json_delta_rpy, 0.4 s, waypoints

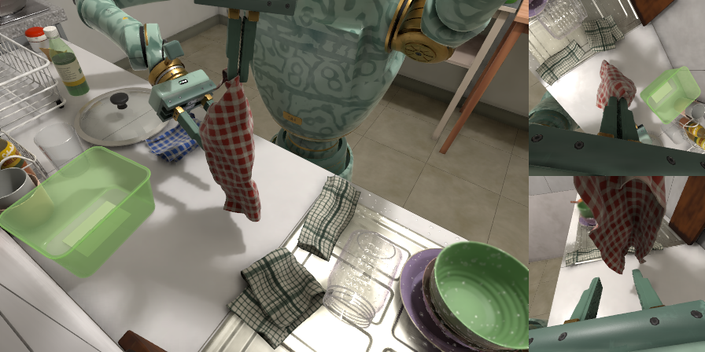R 465 12 433, 13 87 -48, 99 -8 13, 47. L 485 87 597, 26 5 -96, 68 -72 15, 3. Base. Camera 770 325 810, -55 -37 -75, -58 82 2

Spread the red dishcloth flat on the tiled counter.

{"right": {"position": {"x": -5.4, "y": 21.7, "z": -26.8}, "rotation": {"roll": -1.8, "pitch": -12.2, "yaw": 9.4}}, "left": {"position": {"x": -0.1, "y": -0.1, "z": 0.1}, "grip": 0.04}, "base": {"forward": 0.0, "left": -0.2, "turn_left": 0.0}}
